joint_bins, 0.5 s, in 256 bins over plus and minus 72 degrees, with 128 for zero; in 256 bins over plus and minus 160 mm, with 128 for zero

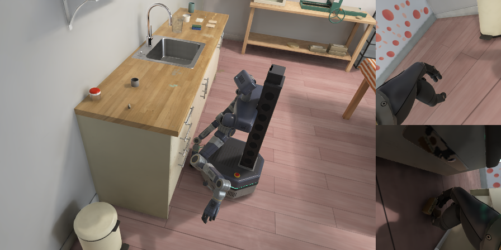R joints 2 28 -80 33 98 -36 -143, 354 51 21, 38 21 -90, -68 72 -12, 32, tips 15 23 124, 24 70 125, 6 70 125, -10 40 66, -21 39 60. L joints 69 55 64 82 -20 -84 -53, -2 720 403, 0 0 -100, -15 -99 0, 38, tips 15 -21 124, 24 -73 126, 6 -73 125, -10 -40 66, -22 -39 59. Torso joints 75. Camera -134 1570 1805, 27 -72 -64, -91 -40 7

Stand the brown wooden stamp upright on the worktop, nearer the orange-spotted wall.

128 128 128 128 128 128 128 58 128 132 128 128 124 128 128 124 128 128 128 128 128 128 128 128 128 128 128 128 128 128 100 128 128 128 128 128 128 128 128 128 128 128 128 128 128 128 128
